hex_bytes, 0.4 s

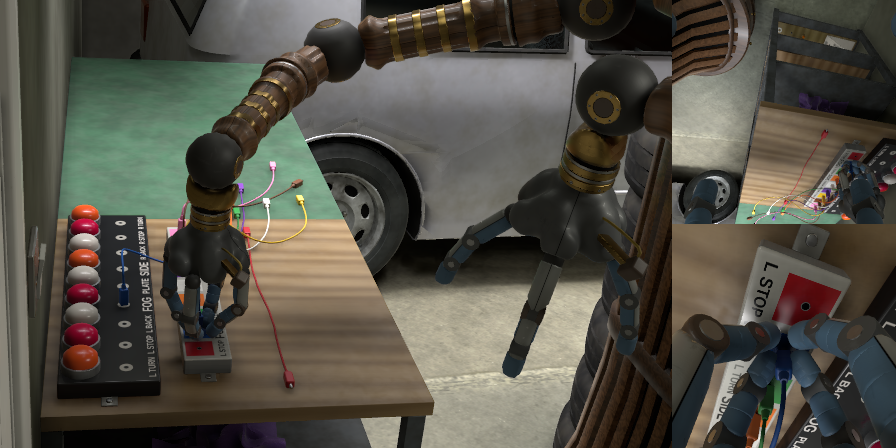R -131 835 1403, -3 100 5, -97 -4 23, 16, tips 0 -18 179, 18 0 179, 1 18 179, -18 -1 179. L 287 563 1050, -9 98 19, -35 15 -93, 195, tips 0 110 179, 110 0 179, 0 -110 179, -110 0 179. Base. Camera 885, 4 42 91, 100 -10 0

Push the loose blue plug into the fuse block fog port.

8047F482A800800800FE7800800800800800800800800800800800800800800800800800800000800800800800800800800800800800800800800800800
